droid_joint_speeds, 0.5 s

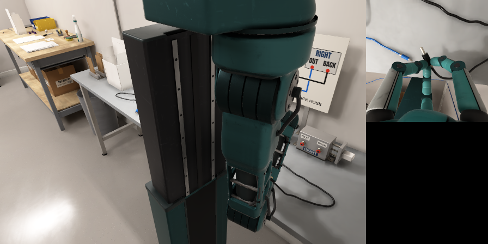R joints -110 1 122 32 -87 138, -101 310 959, -9 10 -99, 93 -34 -12, 4, tips 0 -7 149, 15 9 151, -5 3 148. Torso joints 772. Base. Camera 298 -285 1575, -69 46 -55, 59 80 -7

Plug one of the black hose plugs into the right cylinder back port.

[-0.03, 0.01, -0.01, -0.02, 0.01, 0.02, 0.80, 0.000, 0.000, 0.000, 0.000, 0.000, 0.000, 0.000, 0.000, 0.000, 0.000, -0.091, -0.002, 0.052]
